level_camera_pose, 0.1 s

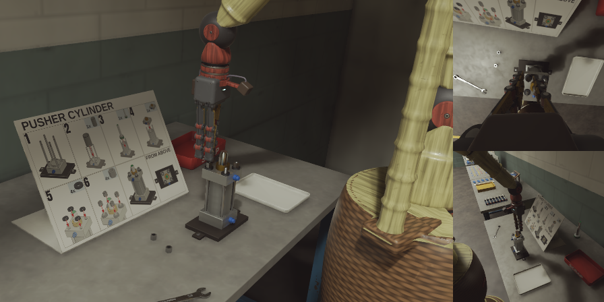R -5 439 1103, 0 100 0, 44 0 90, 22. Base. Camera 641, 3 37 93, 100 -9 0
R499610526500600500544500590022 B500500500

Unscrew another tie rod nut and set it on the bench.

R499615526500600500547500588022
